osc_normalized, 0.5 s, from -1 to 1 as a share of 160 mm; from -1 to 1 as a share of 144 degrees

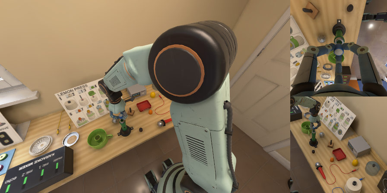R 405 150 215, 0 -1 -100, -85 52 -1, 20, tips 0 -18 145, 16 9 146, -16 9 145. Base. Camera 44 173 734, 61 -33 -72, -47 -88 0

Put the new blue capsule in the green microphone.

[-0.011, 0.013, -0.036, 0.001, 0.001, 0.003, 0.92, 0.000, 0.000, 0.000, 0.000, -0.007, -0.007, 0.000, 0.000, 0.000, 0.000, 0.000, 0.000]
